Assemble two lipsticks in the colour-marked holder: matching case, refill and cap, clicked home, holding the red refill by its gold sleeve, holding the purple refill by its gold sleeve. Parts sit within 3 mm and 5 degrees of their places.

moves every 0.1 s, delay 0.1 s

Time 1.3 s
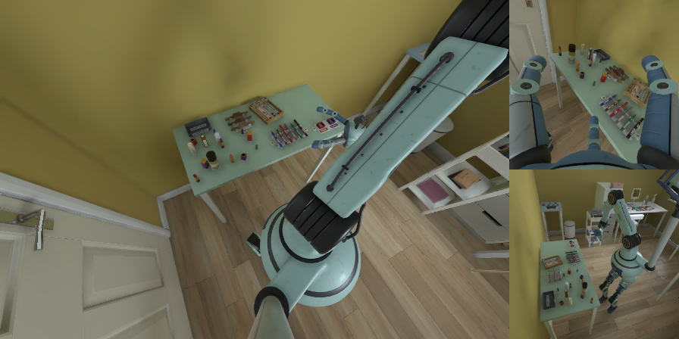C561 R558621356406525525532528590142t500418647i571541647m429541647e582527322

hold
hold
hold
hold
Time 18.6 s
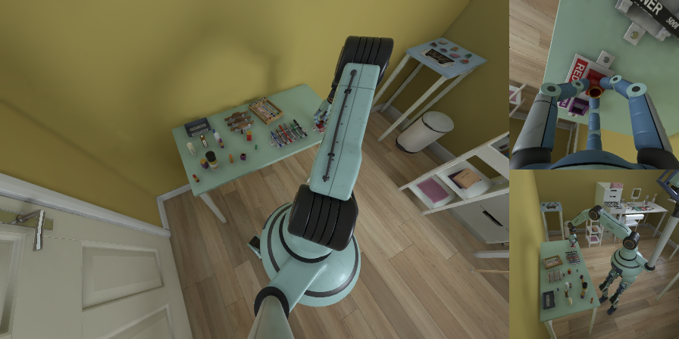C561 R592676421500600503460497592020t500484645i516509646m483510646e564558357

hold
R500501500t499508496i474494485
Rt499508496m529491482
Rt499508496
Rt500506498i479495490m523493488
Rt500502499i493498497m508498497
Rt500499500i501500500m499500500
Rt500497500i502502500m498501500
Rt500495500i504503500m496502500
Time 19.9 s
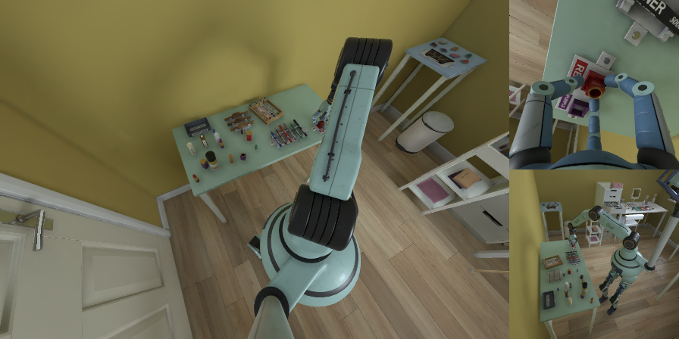C561 R592677421500600504460497592040t500473646i524514646m475514647e564559357

Rt500499500
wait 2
R500490500
R500478500
R498468498
R493460496501499499500t500504500i497498500m504498500
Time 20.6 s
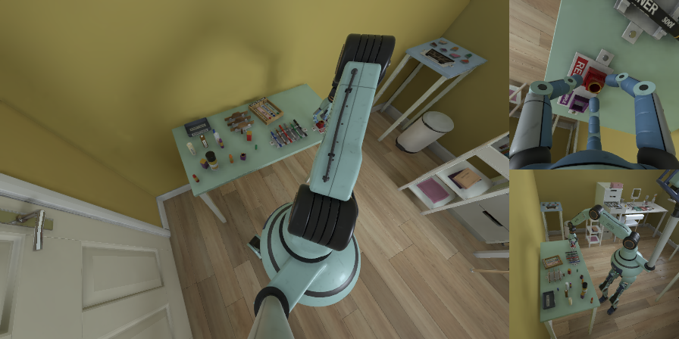C561 R591668420500600504460496592040t500472646i524514646m475514647e562553355

R483457493504499498500t500504499i495497498m506496498
R473458489506498498500t500503500i497498500m503498500
R463466484508497498500t500505498i493496497m507496497
R457475481509497498500t500500501i500500501m500500501
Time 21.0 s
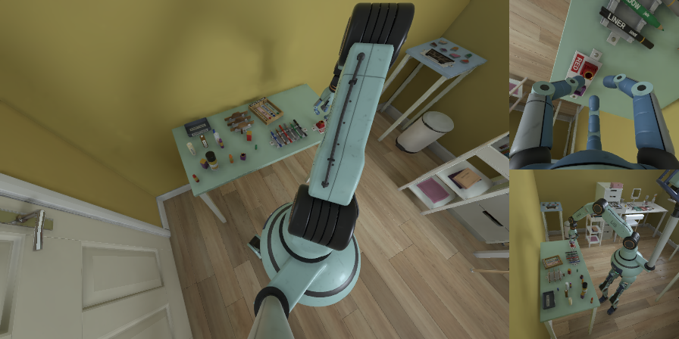C561 R581651416503599513457489590029t500477646i519511645m481511646e553534345

R453483480508497498500t500505499i494497498m507496498
R450489479506496499500t500498501i502501502m498501501
R449495479504496500500i503502502m497502501
R449498480503496501500i504502502
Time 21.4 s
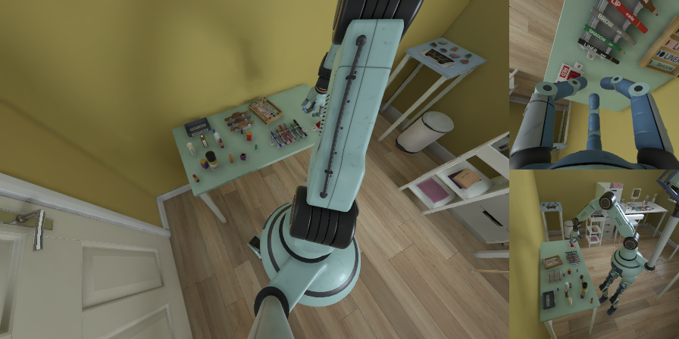C561 R562646408504597523453482586025t500478646i518510645m483510645e541522334

R450499479501495502500
R450500479500495502500
R449500479499496502500
R450500479498496502500
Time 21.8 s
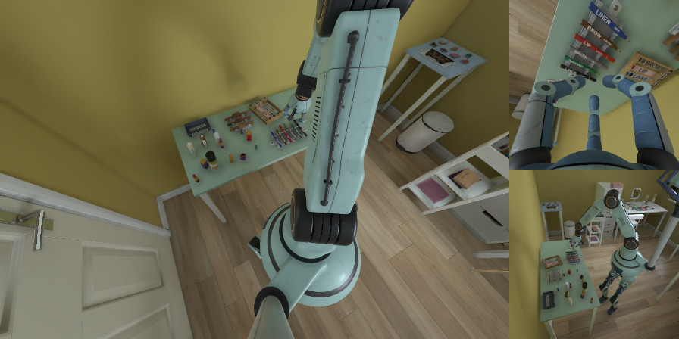C561 R540645399501597525448479583031t500476646i520512647m480512646e531517327

R450500477498495503500
R451500477498495503500
R451500477498496502500
R451501476498496502500
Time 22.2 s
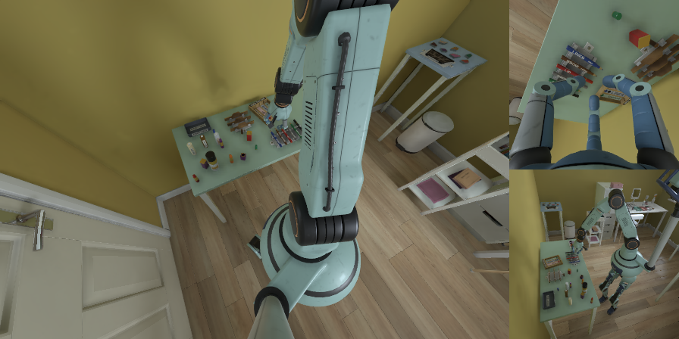C561 R518645389497597523443480579031t500476646i520512647m480512646e523514321

R451500476499495502500
R451500475499495502500
R453500474498496503500
R452500473498496503500
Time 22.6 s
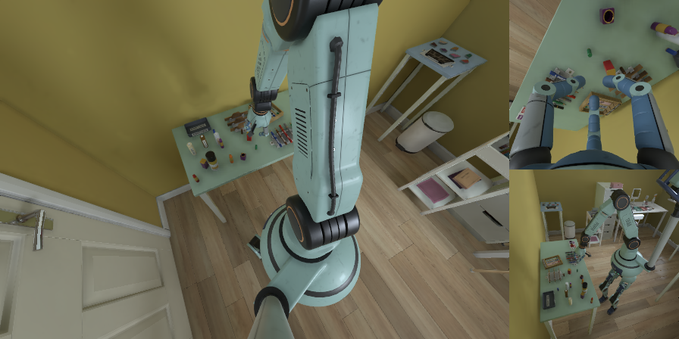C561 R497645377493598521438480576031t500476646i520512647m480512646e516512316

R452500473498496502500
R452500472498495502500
R454500472498495502500
R454500471498496502500
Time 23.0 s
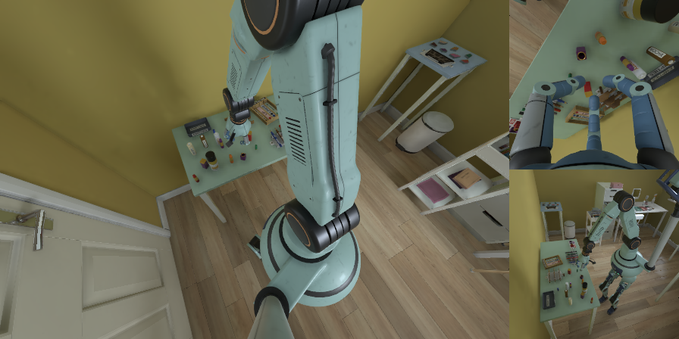C561 R477645365490598518434480572031t500476646i520512647m480512646e509512311

R454501471497496501500
R454501470496496500500
R454502470495496499500
R455503470494496498500
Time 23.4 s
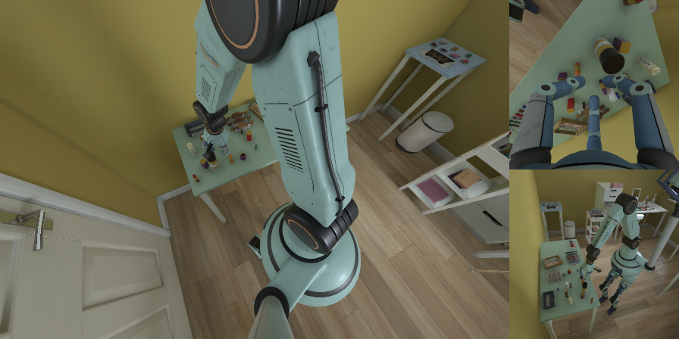C561 R457646352489599513430483569031t500476646i520512647m480512646e501514308

R455506470493496496500
R456509472494496495500
R462514475495497494500
R470518480496498495500
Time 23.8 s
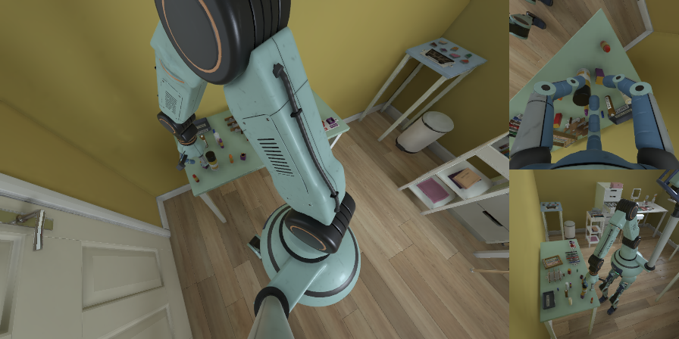C561 R436650337497600503425496566031t500476646i520512647m480512646e488521307

R481519488497499497500
R491518494498499499500
R497513498
R499509500
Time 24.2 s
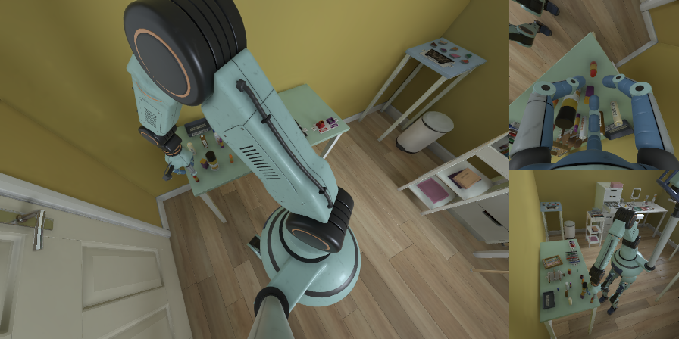C561 R431657333500600500424500565031t500476646i520512647m480512646e481527308

R500505500
hold
hold
hold
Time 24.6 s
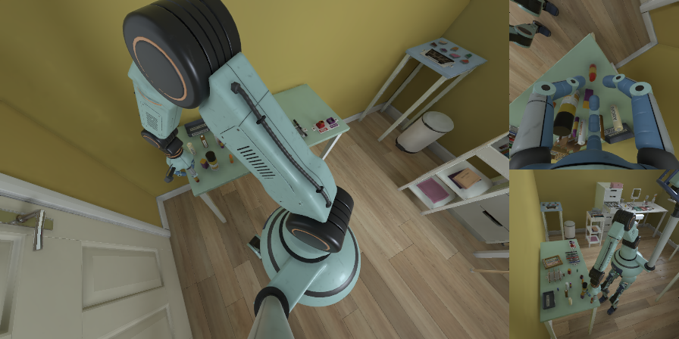C561 R431659333500600500424500565031t500476646i520512647m480512646e480528309

R501505501500497500500
R502512502500495500500
R503519502500494500500
R502524502500495500500
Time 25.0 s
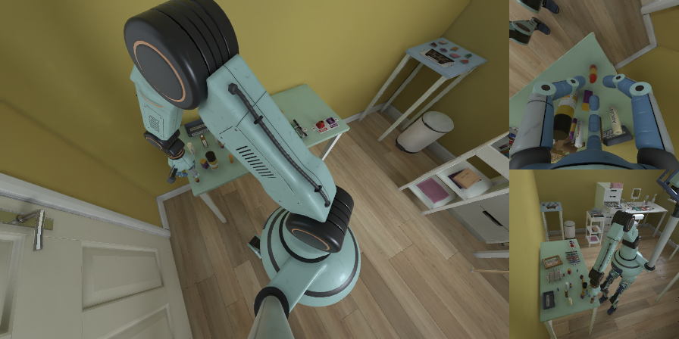C561 R432665334500600500419500559031t500476646i520512647m480512646e478530310

R501524501
R500520501
R500514500
R500509500
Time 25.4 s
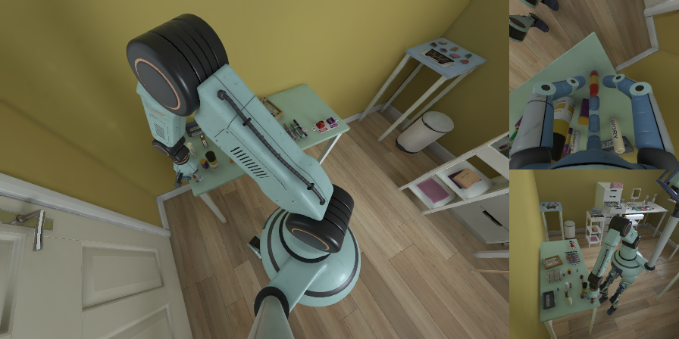C561 R432673334500600500419500558031t500476646i520512647m480512646e474536313

hold
R500501500
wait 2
Rt500504500i496497500m504498500
hold
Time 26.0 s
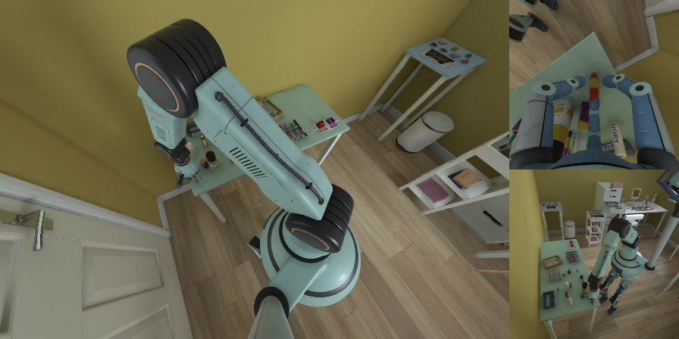C561 R432673334500600500419500558030t500477646i520511647m480512646e474536313

Rt500504500i495497500m504498500
Rt500504500i495498500m504497500
Rt500504500i495498500m504497500
Rt500504500i495497500m504497500
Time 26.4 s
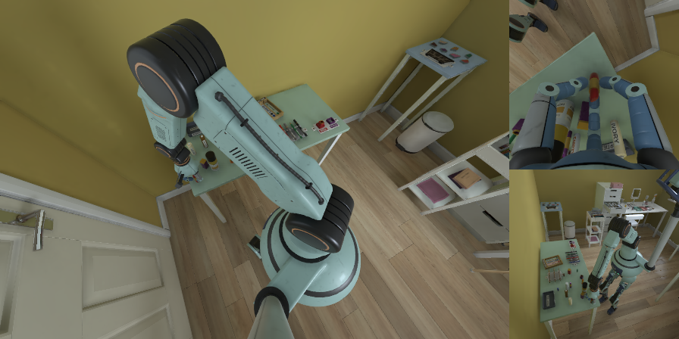C561 R432673334500600500419500558018t500483646i514508647m485509646e474536313

Rt500504500i495497500m504498500
Rt500504500i495497499m504498500
Rt500506498i491495495m508495496
R500501500t500518489i476486482m523486483
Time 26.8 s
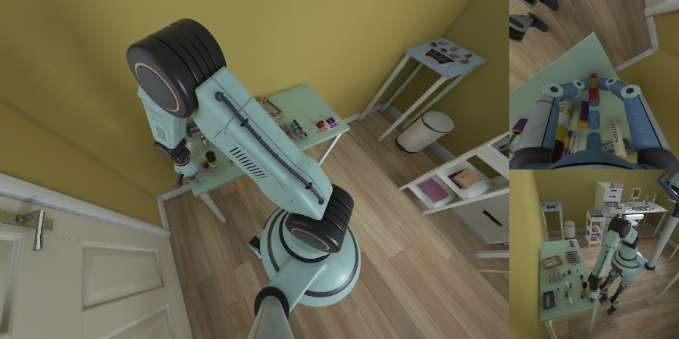C561 R432673334500600500419500558012t500485647i511507647m487507647e474536313

Rt500528480i465480467m535480468
Rt500531477i463479463m537479464
Rt500530479i464479464
Rt500529480
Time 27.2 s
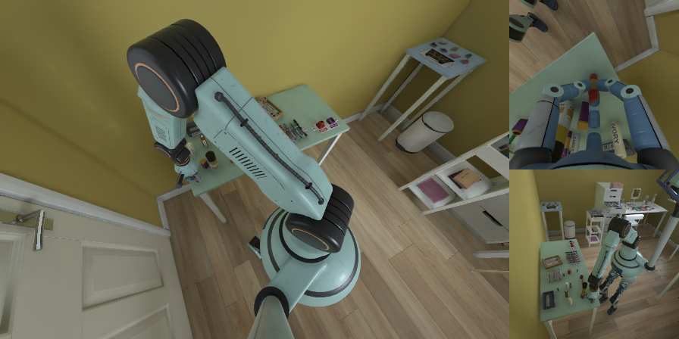C561 R432673334500600500419500558009t500487645i510506646m489507646e474536313

hold
hold
R500490500
R500478500
R502466501
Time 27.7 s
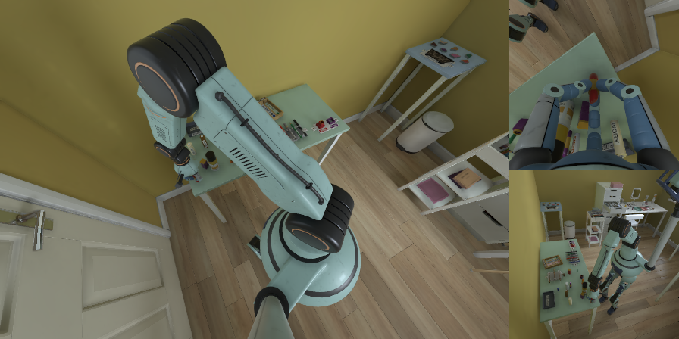C561 R432670334500600500419500558009t500487645i510506646m489507646e476533312

R503458502
R507452504501500502500
R512449507502500503500
R520452512503500505500
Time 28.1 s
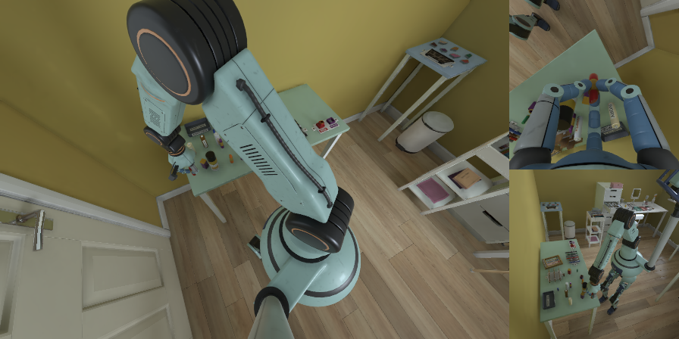C561 R434651336497600502419497558009t500487645i510506646m489507646e488521307

R527459518505500507500
R536473524507500507500
R543487528509500507500
R546495530509500506500
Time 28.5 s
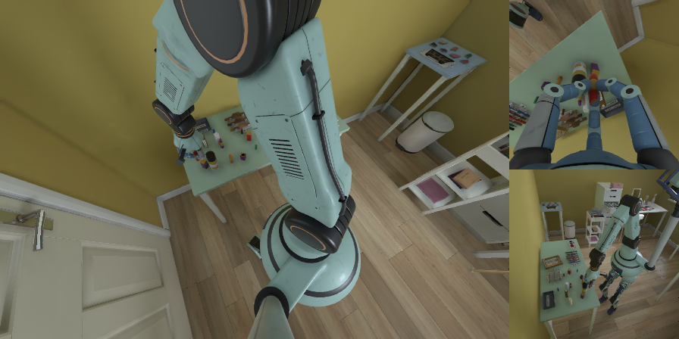C561 R447636345487599510420484557009t500487645i510506646m489507646e505510302

R546499530509500504500
R546501530508500501500
R546501530506500499500
R546500530505500498500
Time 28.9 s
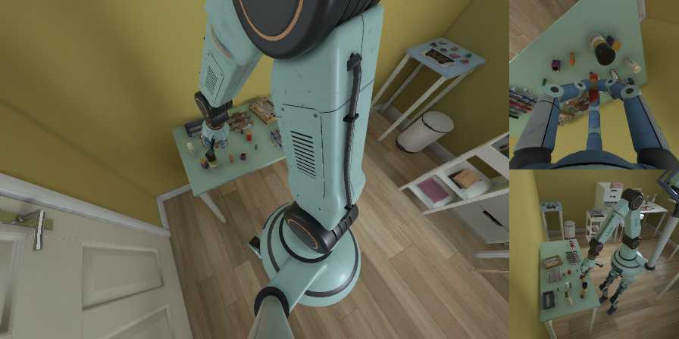C561 R469635360482596523421472554009t500487645i510506646m489507646e514507302

R547500530504501497500i464479465m536477465
R547500530503501496500
R548501529502501495500
R548501528502501495500
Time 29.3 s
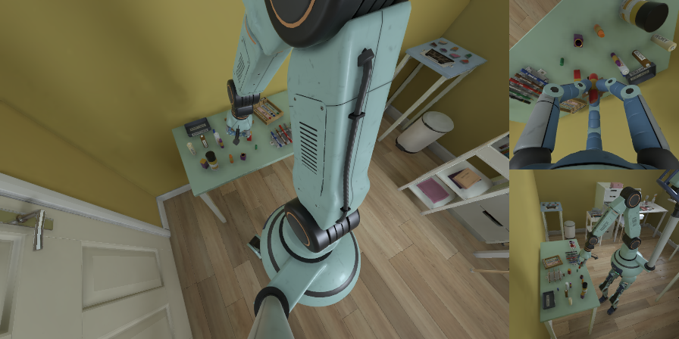C561 R489635373486595527420473554009t500487645i510506646m489507646e519507305

R549501528502501495500
R549501527502500495500
R550501527502500495500
R550500526502501495500
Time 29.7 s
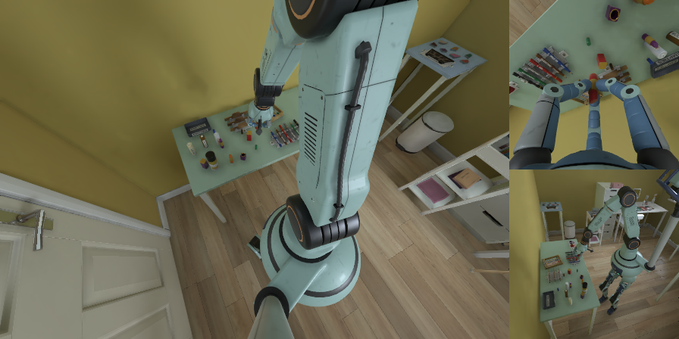C561 R508635383491595529419476553009t500487645i510506646m489507646e523509311

R550500525501501495500
R551501525501501495500
R551501524501500495500
R551501523501500495500
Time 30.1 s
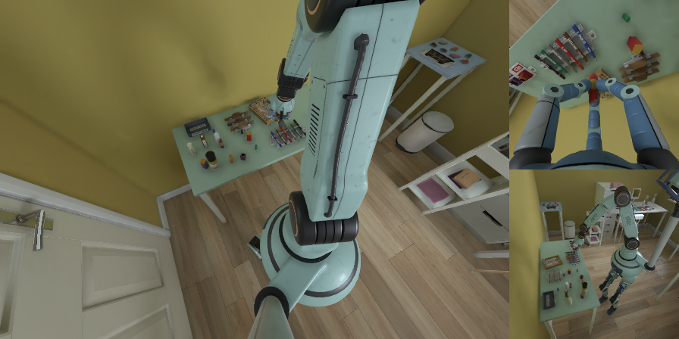C561 R530635394498595531418481553009t500487645i510506646m489507646e529511317

R551500523501501496500
R551500522500501496500
R552501522498501496500
R552502522496500497500
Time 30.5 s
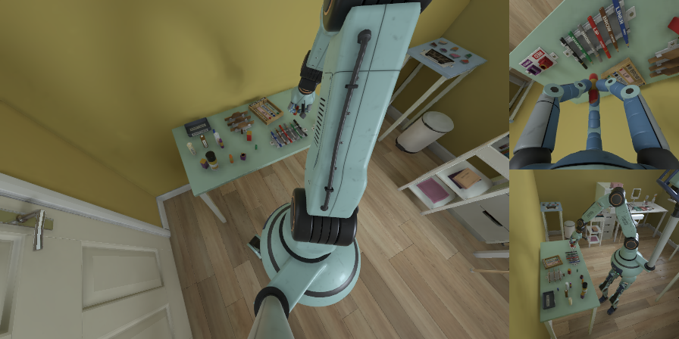C561 R555635406504595530417486554009t500487645i510506646m489507646e538515325

R551504522493500498500
R551507522490500499500
R550512522488501500500
R547520521487500502500m536477464
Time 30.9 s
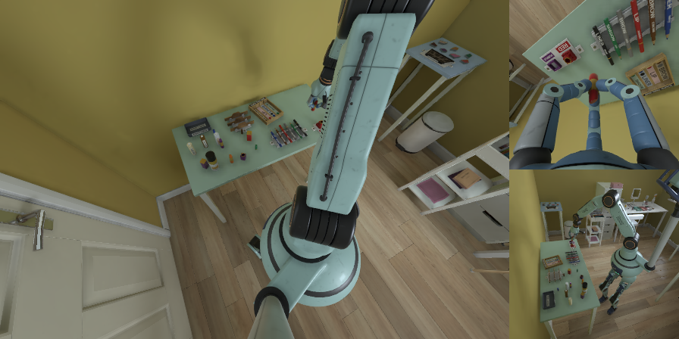C561 R574638414504598519417493555009t500487645i510506646m489507646e549526338

R543528519487500503500
R531533514490500502500
R519534509494500501500
R509530505497500501500
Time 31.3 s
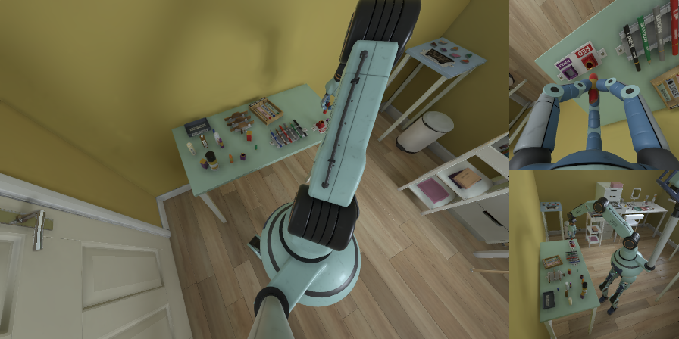C561 R591652421500600500417500555009t500487645i510506646m489507646e560546351

R504523502
R501515501
R500509500
R499505500
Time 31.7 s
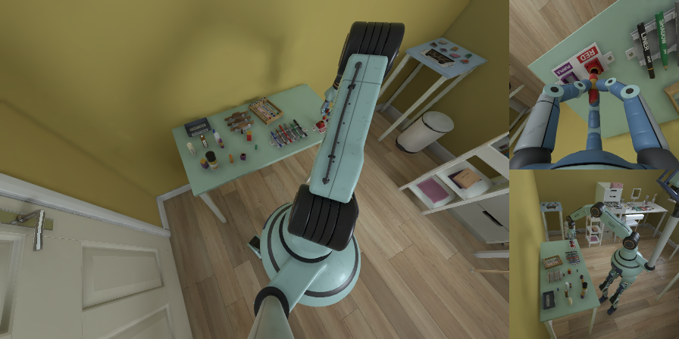C561 R592660421500600500417500556009t500487645i510506646m489507646e562551354

hold
hold
R500500500
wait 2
R500504500501500500500
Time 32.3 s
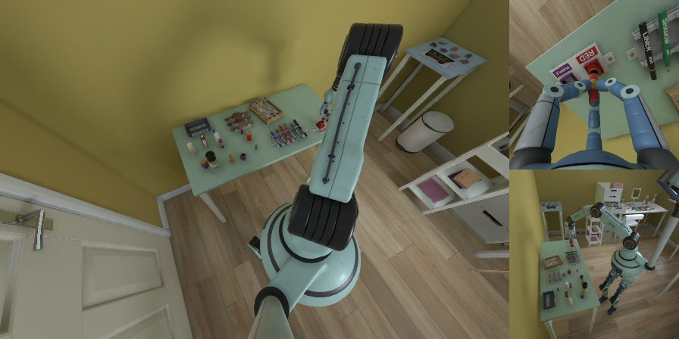C561 R592661421500600500417500556009t500487645i510506646m489507646e562551354

R499508500502500500500
R499511499502500500500
R500512500
R500512501
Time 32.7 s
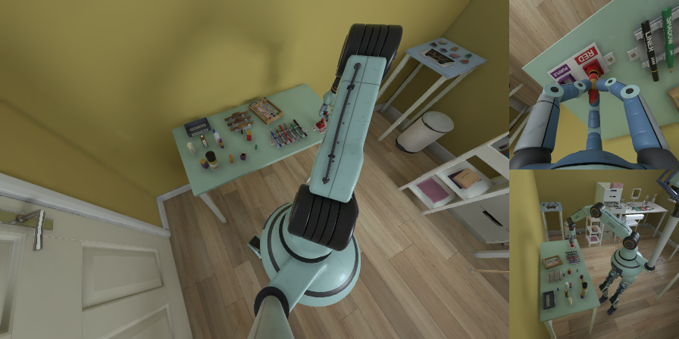C561 R592665421500600502417499556009t500487645i510506646m489507646e562552354

R500513500
R500513500
R500513500
R500513500
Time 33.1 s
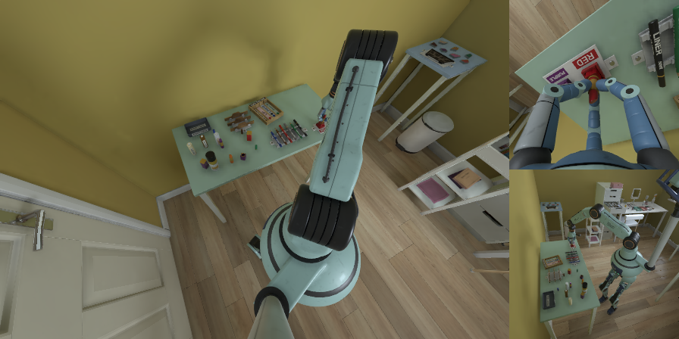C561 R592670421500600502417499556009t500487645i510506646m489507646e563555356

R500513500t500528480i464480466m536477463
R500514500
R500515500i464479465m536479466
hold
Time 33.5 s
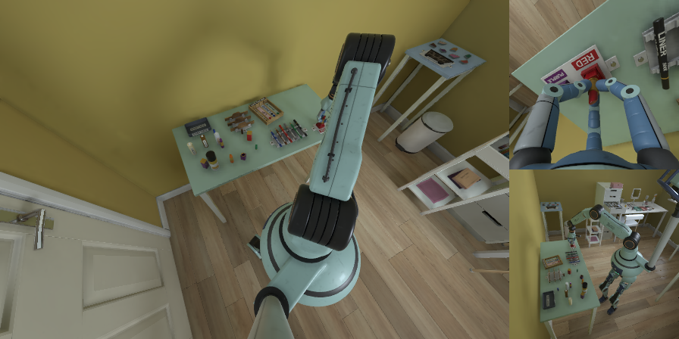C561 R592671422500600503417499556008t500487645i509506645m489507645e563556357

hold
R500504500
R500496499
R500494500
R500493500
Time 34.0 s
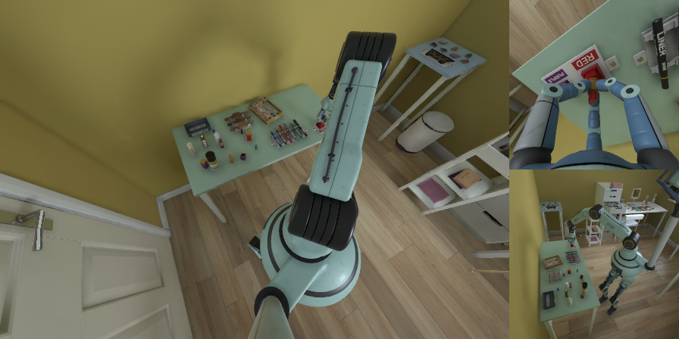C561 R592669421500600502417499556008t500487645i509505645m489506645e563555355

R500495500
R500498500
hold
hold
R500504500
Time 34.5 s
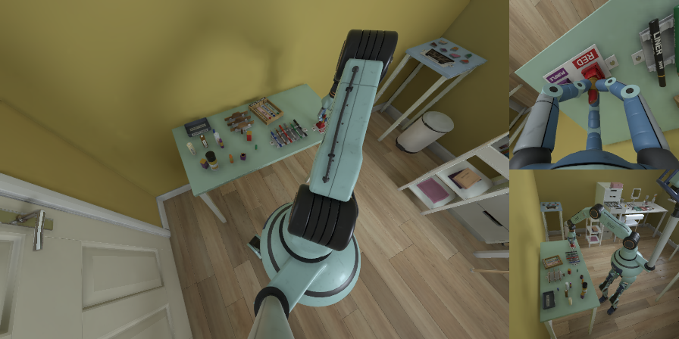C561 R592668421500600502417499556008t500487645i509505645m489506645e563554355

R500507500t500523486i471483476m529483477
R500505500t500508496i489494494m511494494
Rt500499500i501500500m499500500
Rt500497500i502501500m498501500
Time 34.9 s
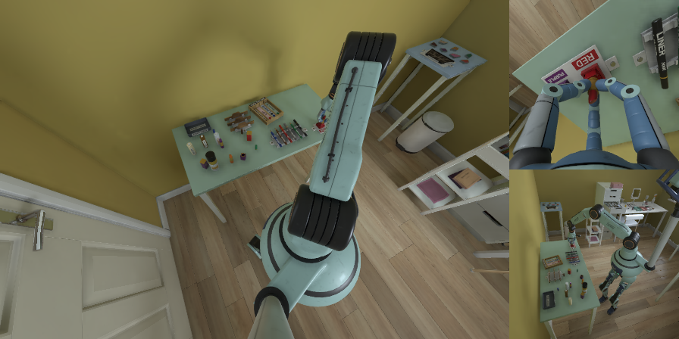C561 R592670421500600502417499556011t500485645i511506646m488507646e563555356

Rt500496500i503502500m496502500
R500501500t500486500i514509500m488507500
Rt500487501i514509500m488507500
Rt500492501i510506501m492505501
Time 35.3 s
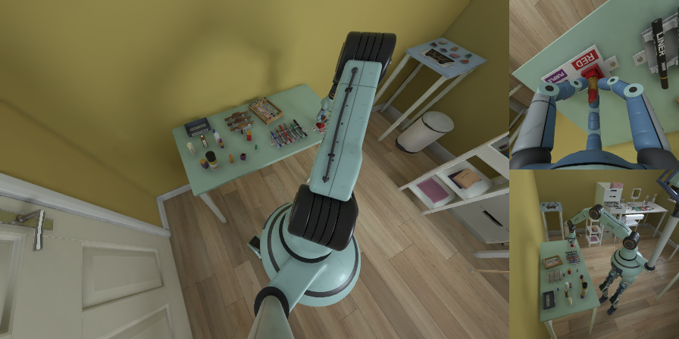C561 R592671421500600502417499556035t500473646i521512646m478512646e563556356

hold
hold
hold
hold
R500489500
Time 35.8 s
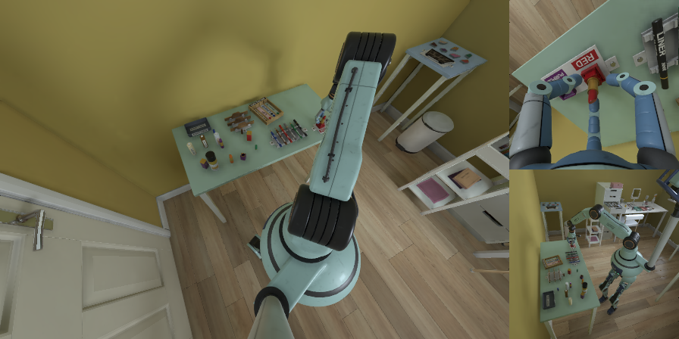C561 R592670421500600502417499556042t500471647i525515647m475515647e563556356

R499478499
R494469498501499500500
R486465496503499499500
R469473492506497498500
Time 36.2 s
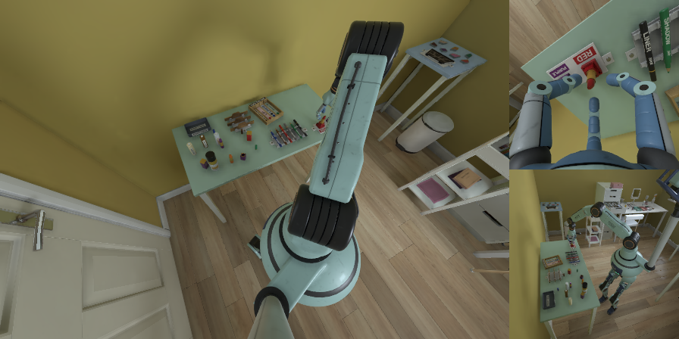C561 R589658420501600505416498555042t500471647i525515647m475515647e559546351

R453486488509495497500
R446494486509494498500
R445498486508493498500
R445500487507493499500
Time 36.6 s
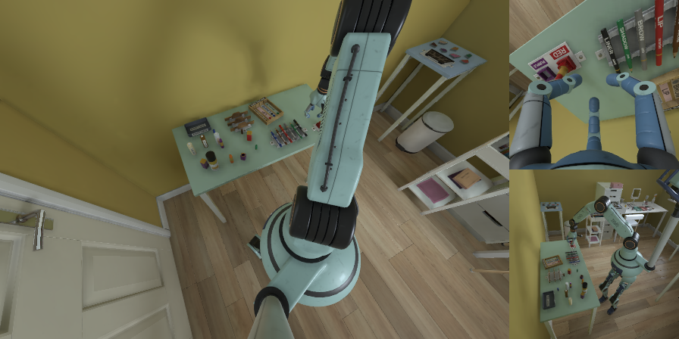C561 R564654414504598519411494546042t500471647i525515647m475515647e546532344

R446501487506493500500
R445501486504492501500
R445500487501492501500
R445500488499492501500
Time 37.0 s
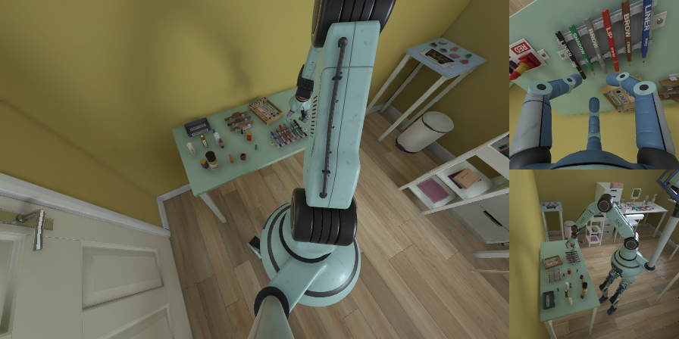C561 R540654408501597524407492535042t500471647i525515647m475515647e534526339

R446500487497492501500
R446500487495492501500
R445502488493493501500
R446503489491493500500
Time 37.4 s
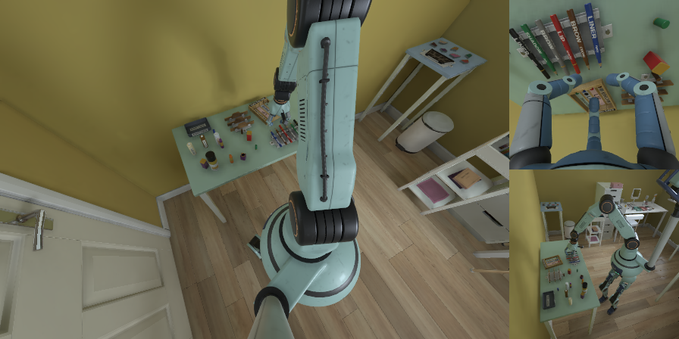C561 R519655403498598518404493526042t500471647i525515647m475515647e524525337

R446505489490493500500
R451507490491494499500
R455509490492495499500
R467513493494497499500
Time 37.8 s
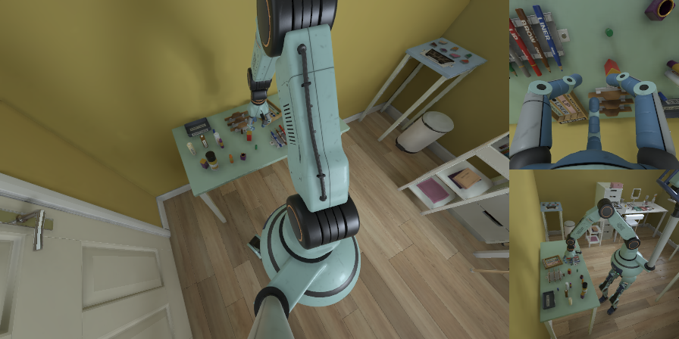C561 R497658398499600504402498517042t500471647i525515647m475515647e513530338

R479515496496498499500
R489514498497499500500
R497510499
R500505500
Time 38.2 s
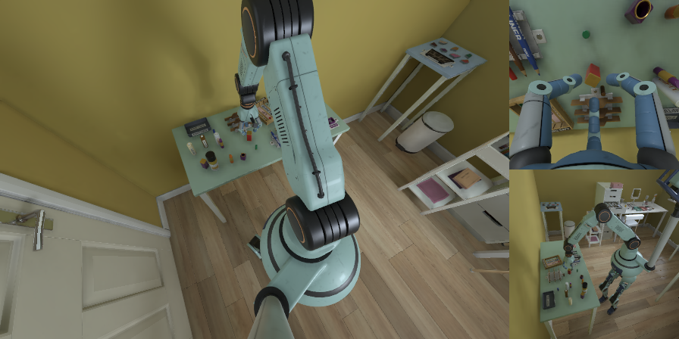C561 R491663396500600500401500516042t500471647i525515647m475515647e509535341

R501502500
hold
hold
hold
R501508503
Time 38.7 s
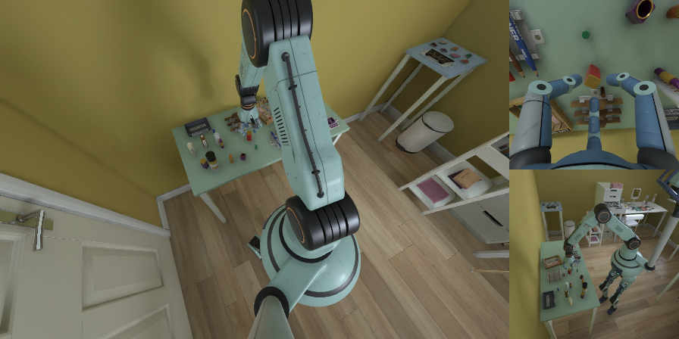C561 R492664396500600500401500516042t500471647i525515647m475515647e509535342

R501516505500499500500
R501519504
R500517501
R500513500
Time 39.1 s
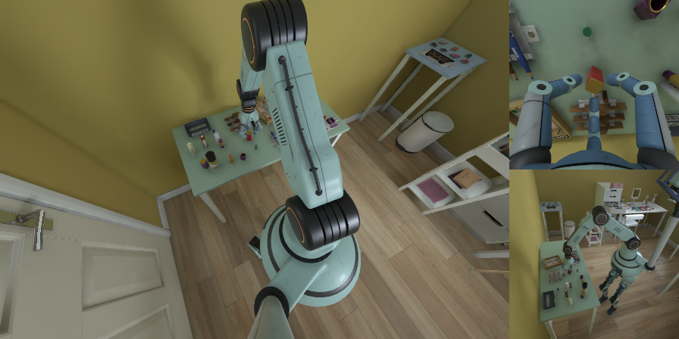C561 R492671398500600500401500515042t500471647i525515647m475515647e508540345

R500508500
R500504500
hold
hold
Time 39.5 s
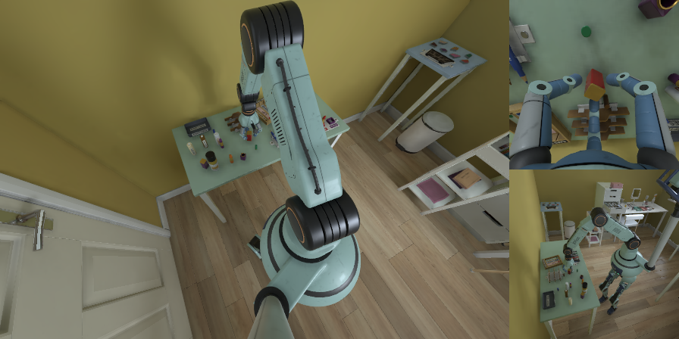C561 R492673398500600500401500515042t500471647i525515647m475515647e508541346

hold
Rt500505500i495497500m505497500
hold
Rt500505500i495497500m505497500
Rt500505500i495497500m505497500
Rt500505500i495497500m505497500
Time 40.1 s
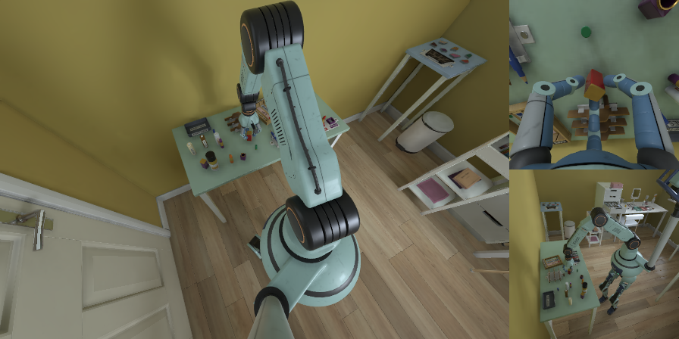C561 R492673398500600500401500515031t500476647i520512647m480512647e508541346

Rt500505500i495497500m505497500
Rt500505500i499499499m501500499
Rt500506497i490495495m510495495
Rt500518490i474486484m525486484
